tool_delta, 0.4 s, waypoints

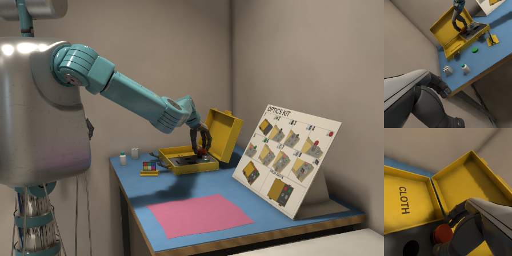R 22 411 1640, 3 100 -1, 60 -1 80, 47, tips 14 16 125, 22 77 125, 4 78 125. L -481 357 1677, 0 100 0, -87 0 -49, 56, tips 15 -11 124, 21 -82 125, 4 -82 125. Base. Camera 480, -1 19 98, 100 3 0

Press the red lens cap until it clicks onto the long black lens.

R500500492500500500503t501499500i499502500m500501500 L500500500500500500499t500500500i500500500m500500500
